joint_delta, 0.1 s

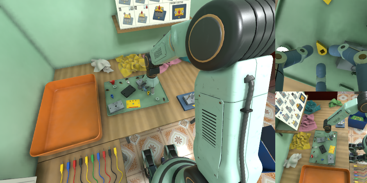R joints -6 22 108 -2 40 3, 439 48 40, -1 0 -100, 100 7 -1, 31, tips 0 -24 147, 20 11 147, -21 12 147. Torso joints 196. Base. Camera 47 197 633, 55 -10 -83, -18 -98 0

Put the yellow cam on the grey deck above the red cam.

R500516504499479501501i501500499m499500499 B500500500
